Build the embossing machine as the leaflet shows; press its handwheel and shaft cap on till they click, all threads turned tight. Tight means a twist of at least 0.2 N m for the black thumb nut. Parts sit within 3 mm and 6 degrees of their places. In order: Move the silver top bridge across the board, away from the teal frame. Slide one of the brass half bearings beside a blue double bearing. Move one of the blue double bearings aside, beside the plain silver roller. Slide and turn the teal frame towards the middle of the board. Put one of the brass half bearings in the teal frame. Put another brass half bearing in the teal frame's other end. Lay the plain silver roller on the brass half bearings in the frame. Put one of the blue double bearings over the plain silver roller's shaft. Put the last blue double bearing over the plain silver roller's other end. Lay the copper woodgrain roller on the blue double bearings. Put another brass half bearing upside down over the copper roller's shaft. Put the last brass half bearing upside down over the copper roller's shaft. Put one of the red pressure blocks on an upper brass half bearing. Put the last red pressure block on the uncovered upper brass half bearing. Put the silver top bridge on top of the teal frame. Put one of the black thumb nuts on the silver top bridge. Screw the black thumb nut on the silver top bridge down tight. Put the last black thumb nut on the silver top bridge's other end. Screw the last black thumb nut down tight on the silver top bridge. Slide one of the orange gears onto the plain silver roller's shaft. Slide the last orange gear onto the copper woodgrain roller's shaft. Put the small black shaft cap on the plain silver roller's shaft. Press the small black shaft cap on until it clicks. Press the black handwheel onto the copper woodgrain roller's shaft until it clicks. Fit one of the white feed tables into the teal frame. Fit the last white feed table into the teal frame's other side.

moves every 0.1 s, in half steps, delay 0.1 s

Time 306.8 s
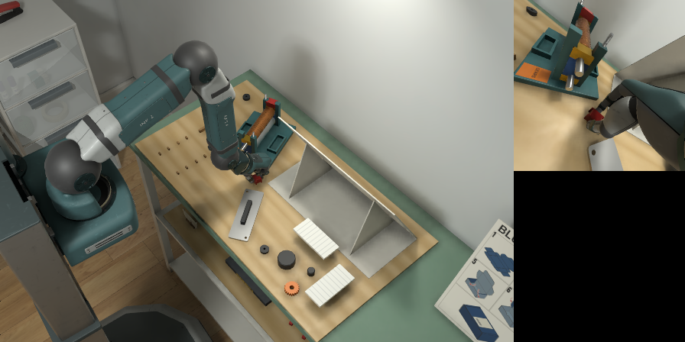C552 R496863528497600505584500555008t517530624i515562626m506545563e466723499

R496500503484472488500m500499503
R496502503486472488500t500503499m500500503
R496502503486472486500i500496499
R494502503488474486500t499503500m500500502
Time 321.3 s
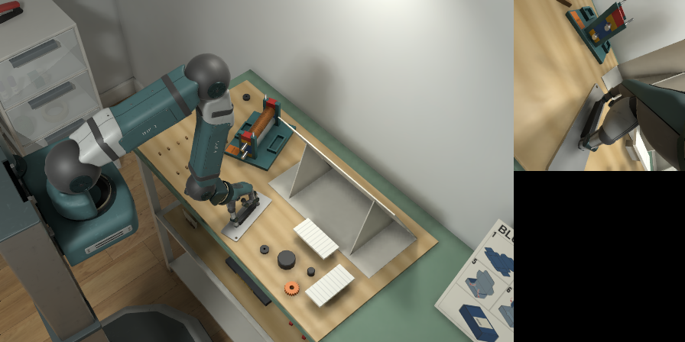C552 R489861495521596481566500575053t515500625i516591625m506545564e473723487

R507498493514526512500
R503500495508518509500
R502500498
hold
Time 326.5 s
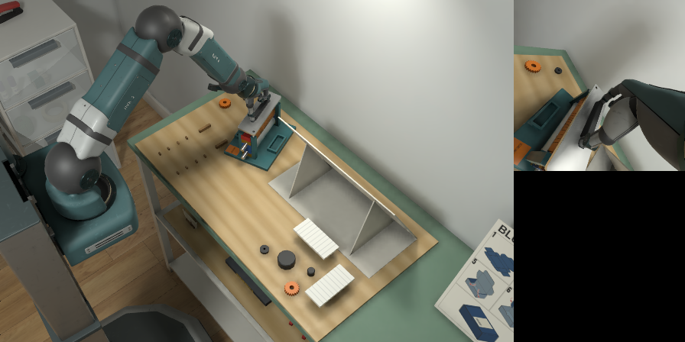C552 R499828567512599495552498585051t516502625i516590625m506545563e448704504

Rt502534496
R498500500
R498500498
R500502498
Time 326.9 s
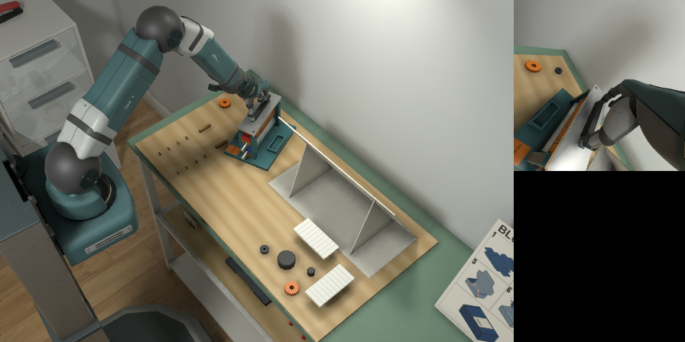C552 R499829567511599495552498585051t516502625i516590625m506545563e448705504

R500504498
R500502500
hold
hold
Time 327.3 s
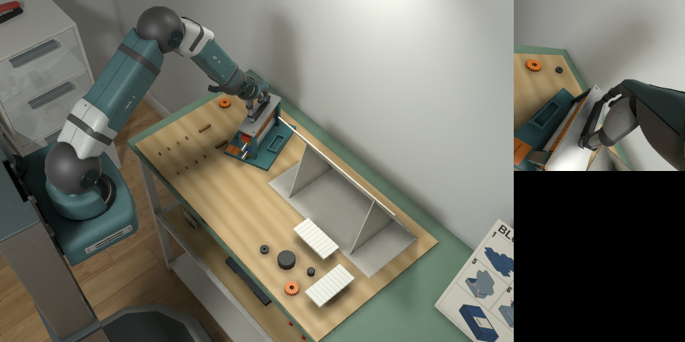C552 R499830567511599495552498585051t516502625i516590625m506545563e449705504

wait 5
R500504500
R500508500
R500512500
R500512500
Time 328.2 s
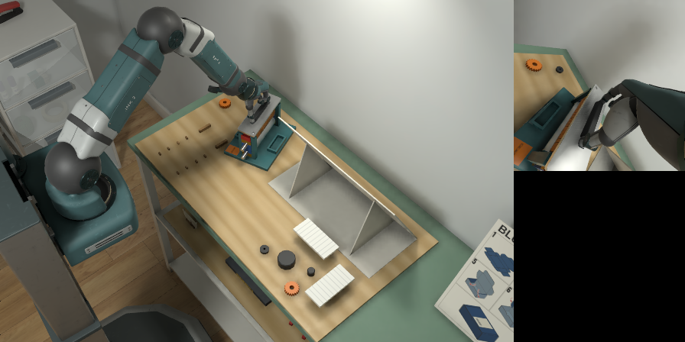C552 R499831567511599495552498585051t516502625i516590625m506545563e449706505

R500512498
R500510500
hold
hold
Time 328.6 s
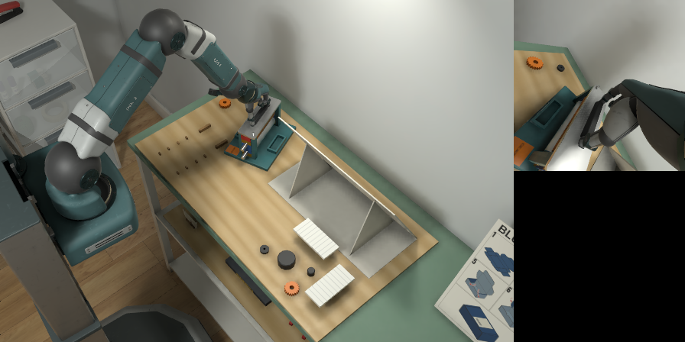C552 R499833567512599495552498585051t516502625i516590625m506545563e450708506

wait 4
R498500500
hold
hold
Rt501517500i500482500
Rt500499500i500499500
Rt500498500i500502500
Rt500496500i500504500
R498500500t500493500i500508500m500499503
Rt500494500i500507500m500499506
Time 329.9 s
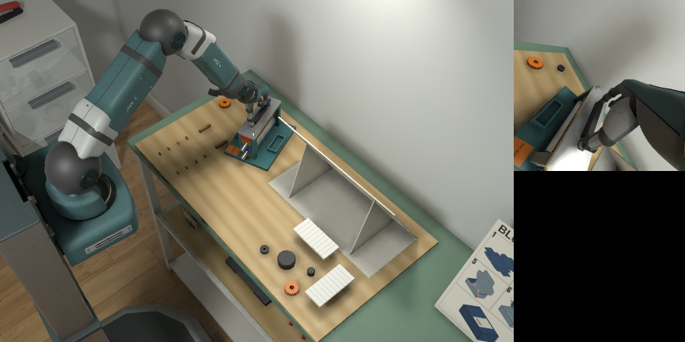C552 R499834567511599495552498585056t516498624i515593625m506545563e450708506

Rt500498500m500498507
Ri500500501m500499507
hold
Rm500500503
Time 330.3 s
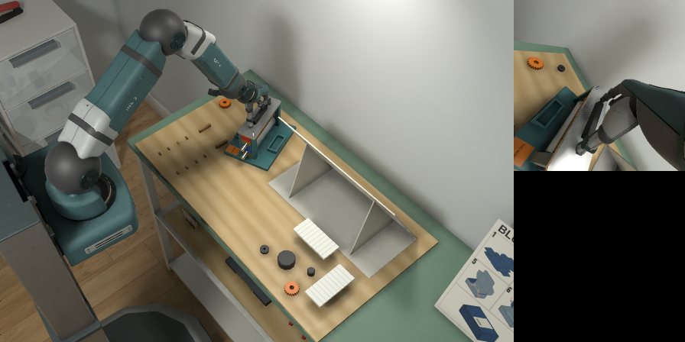C552 R499834567511599495552498585063t516494624i515601625m506543571e449708506

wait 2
R502500500
hold
R500490498
R500480498
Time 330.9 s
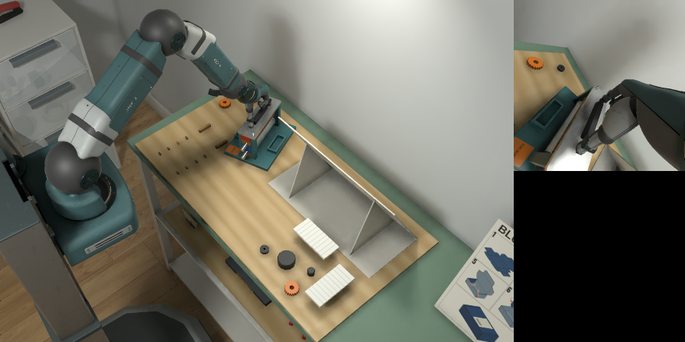C552 R499834567511599495552498585061t516494624i515597626m506543574e450708506

R500470500
R500468500
R500470500
R500476498
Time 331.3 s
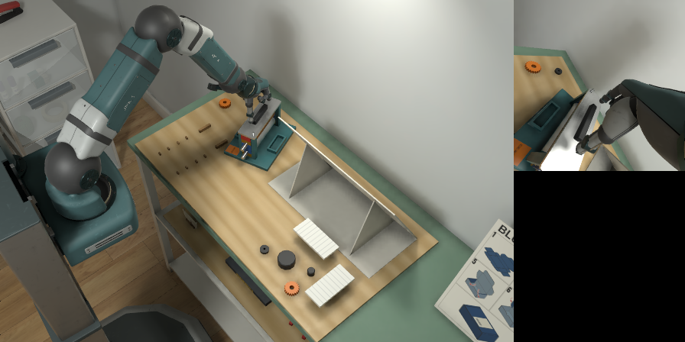C552 R499827567512599495552498585061t516494624i515597626m506543574e448704504

R500486500
hold
hold
R500500500
hold
